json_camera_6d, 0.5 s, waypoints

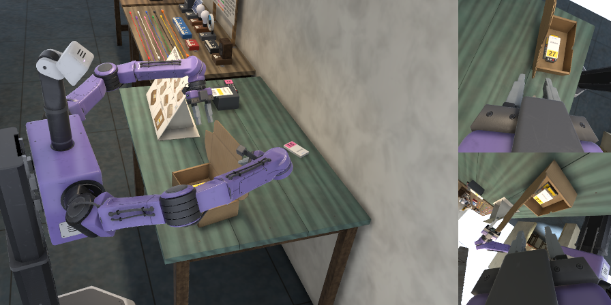R 39 59 1546, -48 13 87, -29 91 -30, 41. L -97 -125 1852, 19 98 9, -87 21 -45, 40. Base. Camera 1229, 7 -81 -59
{"right": {"position": [0.039, 0.059, 1.546], "rotation": [0.828, 0.392, 0.402, -0.287, 0.911, -0.297], "gripper": 0.041}, "left": {"position": [-0.097, -0.125, 1.852], "rotation": [0.455, -0.005, -0.890, -0.870, 0.212, -0.446], "gripper": 0.040}, "base": [0.000, 0.000, 0.000]}

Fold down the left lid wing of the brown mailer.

{"right": {"position": [0.060, 0.023, 1.570], "rotation": [0.375, 0.880, 0.292, -0.782, 0.469, -0.410], "gripper": 0.041}, "left": {"position": [-0.097, -0.126, 1.852], "rotation": [0.449, -0.004, -0.893, -0.872, 0.215, -0.439], "gripper": 0.040}, "base": [0.000, 0.000, 0.000]}
